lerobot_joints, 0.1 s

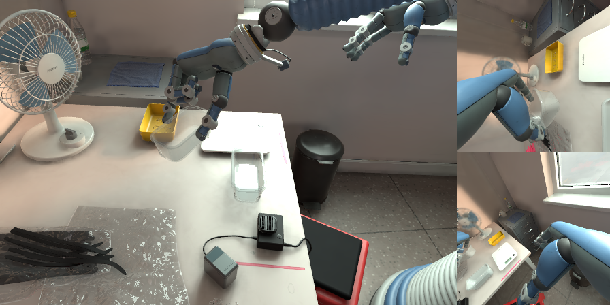R joints 142 25 32 117 56 11 -28, 673 -17 278, 0 73 -68, 96 -20 -22, 154, tips 26 -17 196, 37 167 199, 7 168 200, -22 168 194. L joints 115 -18 -45 72 16 -20 -15, 859 567 197, -15 66 -74, -99 -15 7, 57, tips 27 -17 198, 26 -129 200, 11 -71 104, -19 -68 92. Torso joints 168. Camera 341 956 672, 51 -55 -66, -70 -71 5
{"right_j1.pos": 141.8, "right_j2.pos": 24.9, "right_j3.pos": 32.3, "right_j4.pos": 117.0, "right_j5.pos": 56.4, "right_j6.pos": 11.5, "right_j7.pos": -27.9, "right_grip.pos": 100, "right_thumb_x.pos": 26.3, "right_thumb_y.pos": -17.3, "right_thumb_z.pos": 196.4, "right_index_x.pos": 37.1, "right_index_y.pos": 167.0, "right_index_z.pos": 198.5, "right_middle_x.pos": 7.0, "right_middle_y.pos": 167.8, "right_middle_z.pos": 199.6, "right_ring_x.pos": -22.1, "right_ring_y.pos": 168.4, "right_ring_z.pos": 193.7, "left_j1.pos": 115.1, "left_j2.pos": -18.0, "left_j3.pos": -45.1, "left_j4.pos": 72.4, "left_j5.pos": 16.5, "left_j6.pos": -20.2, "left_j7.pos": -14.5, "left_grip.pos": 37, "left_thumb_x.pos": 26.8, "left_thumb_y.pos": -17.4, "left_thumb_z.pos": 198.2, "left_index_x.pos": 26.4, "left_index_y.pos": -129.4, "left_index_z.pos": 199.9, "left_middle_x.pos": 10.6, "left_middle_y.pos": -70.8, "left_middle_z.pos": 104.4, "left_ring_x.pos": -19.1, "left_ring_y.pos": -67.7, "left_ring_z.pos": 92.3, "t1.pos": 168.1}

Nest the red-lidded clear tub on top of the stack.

{"right_j1.pos": 141.6, "right_j2.pos": 25.2, "right_j3.pos": 32.6, "right_j4.pos": 117.1, "right_j5.pos": 56.1, "right_j6.pos": 11.8, "right_j7.pos": -27.8, "right_grip.pos": 100, "right_thumb_x.pos": 26.3, "right_thumb_y.pos": -17.3, "right_thumb_z.pos": 196.4, "right_index_x.pos": 37.1, "right_index_y.pos": 167.0, "right_index_z.pos": 198.5, "right_middle_x.pos": 7.0, "right_middle_y.pos": 167.8, "right_middle_z.pos": 199.6, "right_ring_x.pos": -22.1, "right_ring_y.pos": 168.4, "right_ring_z.pos": 193.7, "left_j1.pos": 109.6, "left_j2.pos": -24.5, "left_j3.pos": -53.9, "left_j4.pos": 68.9, "left_j5.pos": 16.8, "left_j6.pos": -35.6, "left_j7.pos": -0.3, "left_grip.pos": 27, "left_thumb_x.pos": 26.7, "left_thumb_y.pos": -22.4, "left_thumb_z.pos": 198.1, "left_index_x.pos": 26.7, "left_index_y.pos": -124.2, "left_index_z.pos": 199.8, "left_middle_x.pos": 10.6, "left_middle_y.pos": -70.3, "left_middle_z.pos": 104.9, "left_ring_x.pos": -19.2, "left_ring_y.pos": -67.8, "left_ring_z.pos": 92.2, "t1.pos": 168.3}
